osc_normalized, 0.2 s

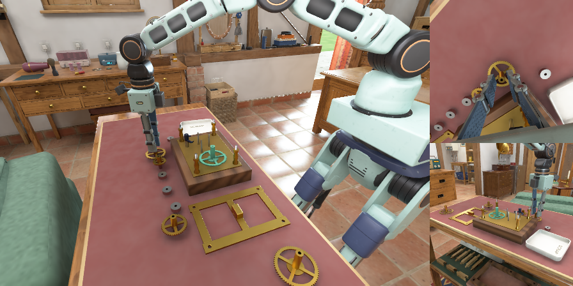R 647 -242 64, 0 0 -100, -40 -92 0, 26. Base. Camera 673 398 428, -29 -81 -52, -94 35 -1

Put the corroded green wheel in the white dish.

[0.000, 0.000, 0.017, 0.000, 0.000, 0.000, 0.62, 0.000, 0.000, 0.000]
